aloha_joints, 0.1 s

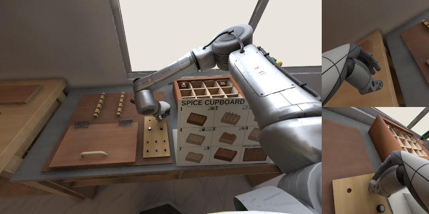R joints 93 36 -102 102 -113 90 -38, 556 -115 45, 0 0 -100, 60 -80 0, 3, tips 16 37 135, 17 65 136, 7 47 80, -11 43 71. L joints 11 79 3 117 66 -77 34, 567 531 222, 0 0 -100, -100 -8 0, 24, tips 15 -30 134, 26 -70 135, 6 -70 136, -11 -44 71. Torso joints 684. Base. Head -13 46. Camera 133 -16 584, 67 -16 -72, -23 -97 0
[0.198, 1.378, 0.056, 2.038, 1.145, -1.338, 0.600, 0.23, 0.015, -0.030, 0.134, 0.026, -0.070, 0.135, 0.006, -0.070, 0.136, -0.011, -0.044, 0.071, 1.615, 0.625, -1.778, 1.783, -1.973, 1.568, -0.663, 0.03, 0.016, 0.037, 0.135, 0.017, 0.065, 0.136, 0.007, 0.047, 0.080, -0.011, 0.043, 0.071, 0.684, 0.000, 0.000, 0.000, -0.228, 0.802]

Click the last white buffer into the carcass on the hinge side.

[0.197, 1.378, 0.057, 2.039, 1.145, -1.338, 0.600, 0.23, 0.015, -0.030, 0.134, 0.026, -0.070, 0.136, 0.006, -0.070, 0.136, -0.011, -0.044, 0.071, 1.635, 0.642, -1.769, 1.797, -1.956, 1.577, -0.673, 0.00, 0.017, 0.049, 0.130, 0.019, 0.054, 0.131, 0.007, 0.047, 0.076, -0.011, 0.043, 0.068, 0.684, 0.000, 0.000, 0.000, -0.227, 0.802]
